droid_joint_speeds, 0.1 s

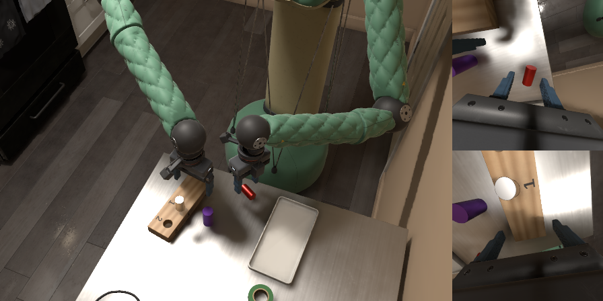R joints 80 10 -101 72 -96 75 63, 860 117 45, 0 -1 -100, 2 -100 1, 98. L joints 33 31 -33 101 42 -107 105, 784 248 50, 9 0 -100, -94 34 -8, 53. Torso joints 801. Camera 1445 592 1145, -52 -33 -79, -53 85 0

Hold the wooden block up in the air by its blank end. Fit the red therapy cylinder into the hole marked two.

[-0.06, -0.02, -0.02, -0.06, -0.03, -0.05, -0.02, 0.11, 0.03, -0.04, -0.07, -0.17, 0.05, -0.06, -0.03, 0.52, -0.003]
